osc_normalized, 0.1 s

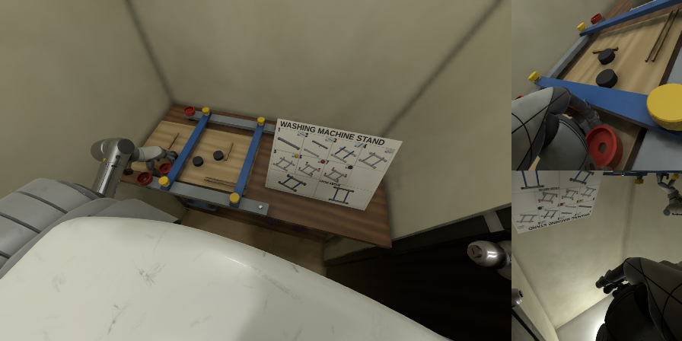R 79 -290 192, 44 -35 82, 51 85 9, 104, tips 9 -10 133, 25 112 135, 7 113 135, -11 113 131. L 368 575 29, 0 0 -100, -91 41 0, 50, tips 13 -17 134, 26 -84 135, 7 -84 135, -11 -44 70. Base. Camera 113 28 718, 49 20 -85, 38 -93 0

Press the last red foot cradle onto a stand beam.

[0.000, 0.000, 0.000, 0.000, 0.000, 0.000, -1.00, 0.000, 0.000, 0.000, 0.000, 0.000, 0.000, 0.000, 0.000, 0.000, 0.000, 0.000, 0.000, 0.000, 0.000, 0.035, 0.000, 0.000, 0.000, 0.34, 0.002, -0.019, -0.008, -0.001, 0.018, -0.004, -0.001, 0.017, -0.004, 0.000, 0.000, -0.009, 0.000, 0.000, 0.000]
